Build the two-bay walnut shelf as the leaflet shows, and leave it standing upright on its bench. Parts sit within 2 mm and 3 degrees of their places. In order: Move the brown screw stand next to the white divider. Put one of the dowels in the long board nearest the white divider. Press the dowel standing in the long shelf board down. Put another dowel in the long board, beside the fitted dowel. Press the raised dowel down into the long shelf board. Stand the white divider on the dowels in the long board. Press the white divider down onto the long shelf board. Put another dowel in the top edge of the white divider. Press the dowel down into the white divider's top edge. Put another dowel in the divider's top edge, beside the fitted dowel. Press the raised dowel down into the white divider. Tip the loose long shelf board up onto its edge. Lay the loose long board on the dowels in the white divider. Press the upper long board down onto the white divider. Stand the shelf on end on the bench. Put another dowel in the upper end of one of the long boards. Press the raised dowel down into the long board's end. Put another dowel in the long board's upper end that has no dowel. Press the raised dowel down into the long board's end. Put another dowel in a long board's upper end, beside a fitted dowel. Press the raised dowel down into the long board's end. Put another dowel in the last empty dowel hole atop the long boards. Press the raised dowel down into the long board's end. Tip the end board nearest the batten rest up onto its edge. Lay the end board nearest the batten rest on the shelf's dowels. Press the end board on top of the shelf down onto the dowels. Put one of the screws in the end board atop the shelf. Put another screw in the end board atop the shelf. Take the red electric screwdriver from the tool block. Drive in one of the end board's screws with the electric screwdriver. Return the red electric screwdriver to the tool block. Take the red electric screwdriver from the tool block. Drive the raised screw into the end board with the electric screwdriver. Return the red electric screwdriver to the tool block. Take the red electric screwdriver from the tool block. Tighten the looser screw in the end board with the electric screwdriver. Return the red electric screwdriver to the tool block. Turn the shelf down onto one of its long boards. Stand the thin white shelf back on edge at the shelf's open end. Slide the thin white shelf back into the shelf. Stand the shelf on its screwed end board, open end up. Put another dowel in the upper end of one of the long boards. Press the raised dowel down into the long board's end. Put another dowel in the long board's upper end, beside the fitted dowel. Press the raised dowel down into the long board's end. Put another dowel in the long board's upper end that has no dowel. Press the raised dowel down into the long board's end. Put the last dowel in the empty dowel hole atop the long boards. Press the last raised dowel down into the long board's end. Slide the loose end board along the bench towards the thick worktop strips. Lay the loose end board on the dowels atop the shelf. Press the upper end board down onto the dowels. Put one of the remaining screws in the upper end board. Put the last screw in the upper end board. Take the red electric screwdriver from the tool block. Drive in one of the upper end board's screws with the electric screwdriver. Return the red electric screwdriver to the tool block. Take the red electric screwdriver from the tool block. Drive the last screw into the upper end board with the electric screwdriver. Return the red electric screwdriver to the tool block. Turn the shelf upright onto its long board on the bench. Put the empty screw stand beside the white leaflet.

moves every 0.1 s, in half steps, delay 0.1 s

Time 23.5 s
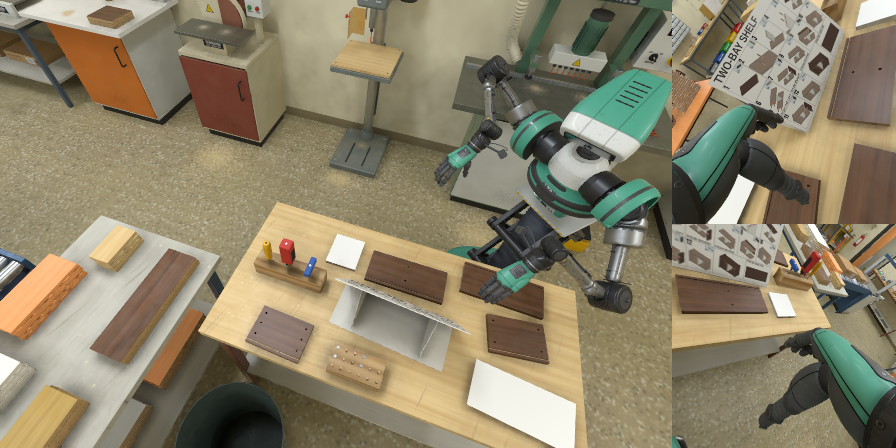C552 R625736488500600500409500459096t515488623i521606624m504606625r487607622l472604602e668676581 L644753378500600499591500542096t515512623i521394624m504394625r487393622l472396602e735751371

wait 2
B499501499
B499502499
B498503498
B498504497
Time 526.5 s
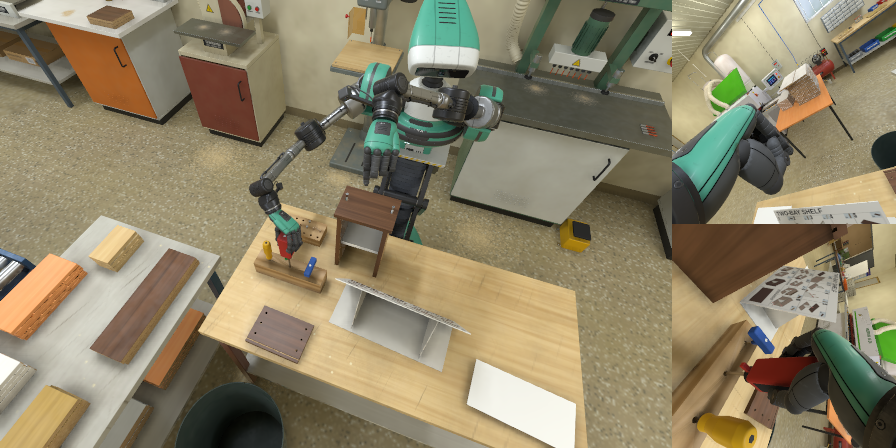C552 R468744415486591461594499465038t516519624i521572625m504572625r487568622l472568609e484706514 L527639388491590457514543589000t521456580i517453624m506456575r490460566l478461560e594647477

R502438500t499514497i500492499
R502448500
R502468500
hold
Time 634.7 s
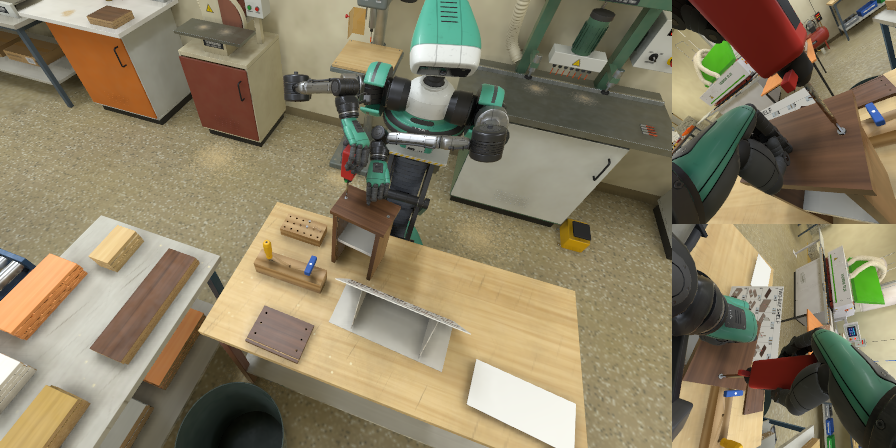C552 R519680445471591472567499426037t512521624i522571625m503575625r487562621l473566609e472673535 L538717439495594467507534594000t521456580i517449625m506456575r490460566l478461560e620662450

hold
hold
hold
hold
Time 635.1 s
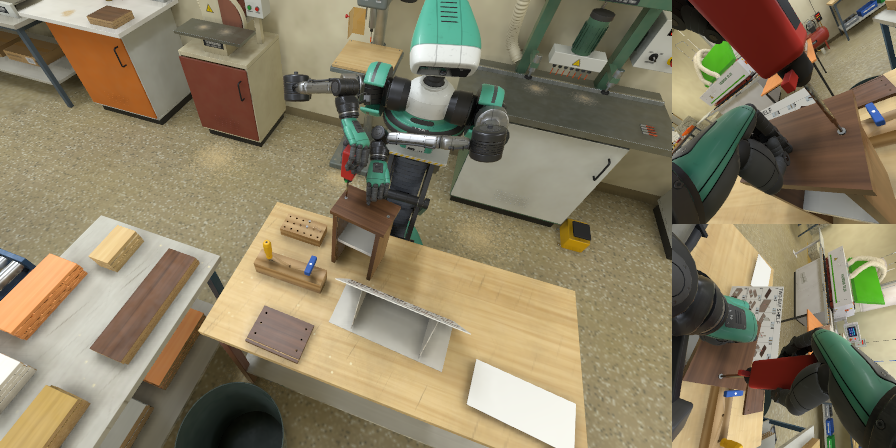C552 R519680445471591472567499426037t512521624i523571625m503575625r487562621l473566609e472673535 L538717439495594467507534594000t521456580i517449625m506456575r490460566l478461560e620662450

hold
hold
Li498490502
hold
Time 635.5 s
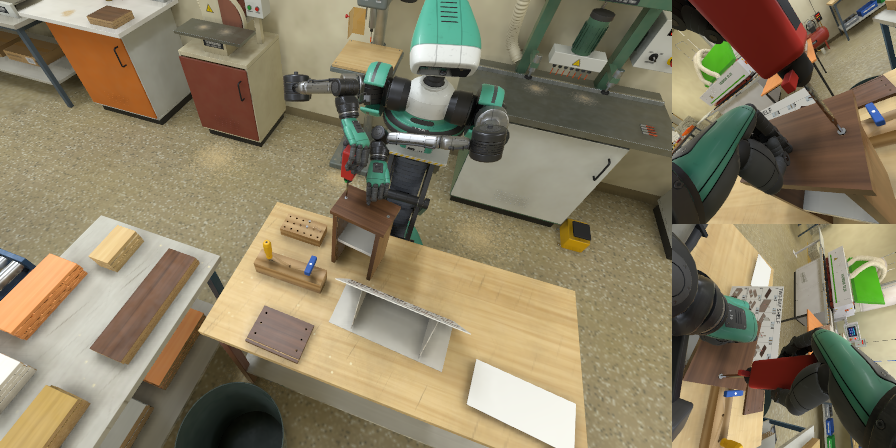C552 R519680445471591472567499426037t512521624i523571625m503575625r487562621l473566609e472673535 L538717439495594467507534594000t521456580i517449625m506456575r490460566l478461560e620662450

hold
hold
hold
hold
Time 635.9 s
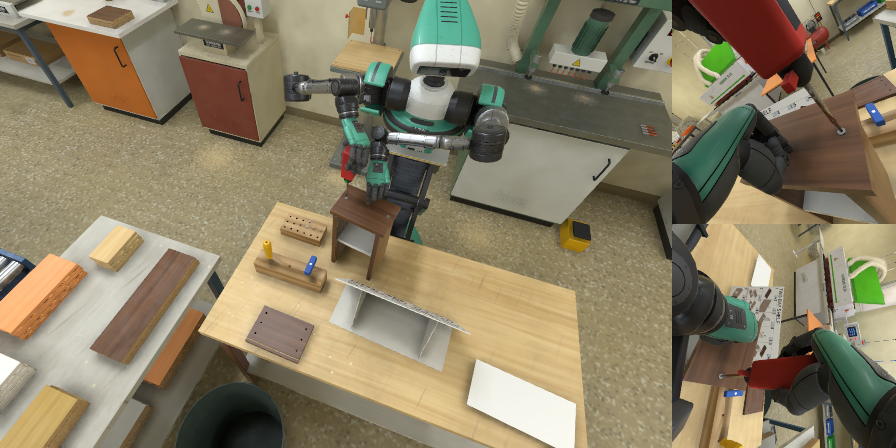C552 R519680445471591472567499426037t512521624i523571625m503575625r487562621l473566609e472673535 L538717439495594467507534594000t521456580i517449625m506456575r490460566l478461560e620662450

hold
hold
hold
hold
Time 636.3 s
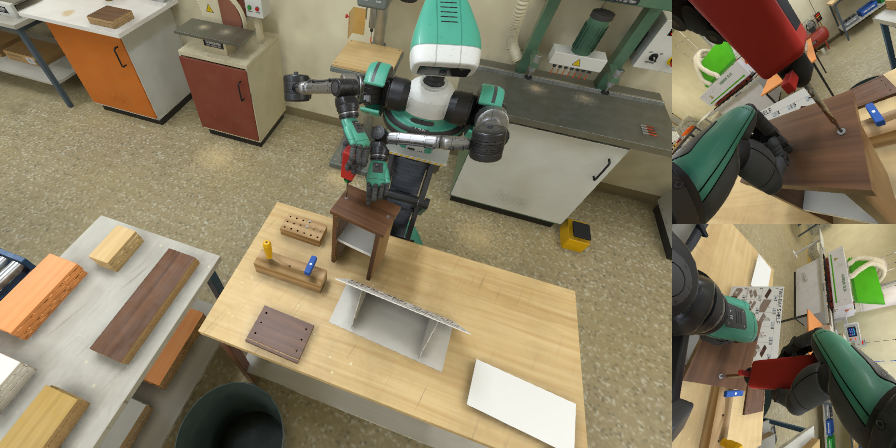C552 R519680445471591472567499426037t512521624i523571625m503575625r487562621l473566609e472673535 L538717439495594467507534594000t521456580i517449625m506456575r490460566l478461560e620662450

hold
hold
hold
R491512491
hold
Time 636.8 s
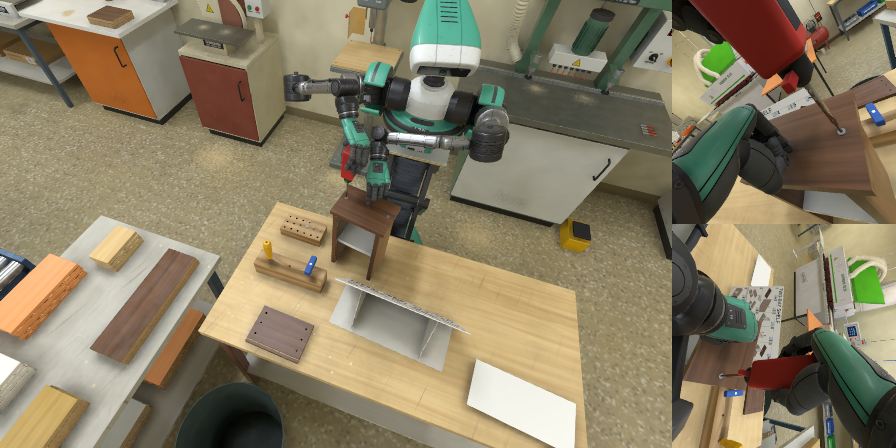C552 R519680445471591472567499426037t512521624i523571625m503575625r487562621l473566609e472673535 L538717439495594467507534594000t521456580i517449625m506456575r490460566l478461560e620662450

hold
hold
R489514490
hold
